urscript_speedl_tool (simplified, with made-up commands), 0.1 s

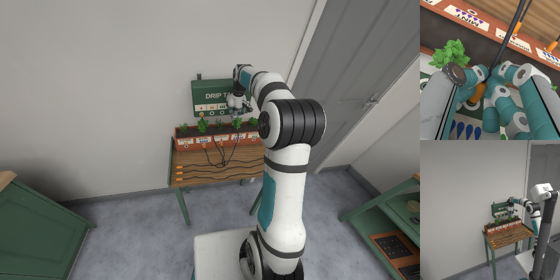R 135 449 689, -3 98 21, -94 -10 34, 4, tips 0 -17 148, 16 -4 148, 5 0 149, -3 8 151, -23 -10 145. Base. Camera 732, 0 68 73, 100 0 0

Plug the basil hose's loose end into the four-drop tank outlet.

speedl(in_tool([-0.022, 0.012, 0.005, -0.35, -0.62, 0.01]), a=5)
rq_move(255)
set_thumb([0.000, 0.010, -0.005])
set_index([-0.015, 0.005, -0.010])
set_middle([-0.010, -0.010, -0.010])
set_ring([0.011, -0.016, -0.011])
set_little([0.012, 0.003, -0.006])
set_base([0.000, 0.000, 0.00])
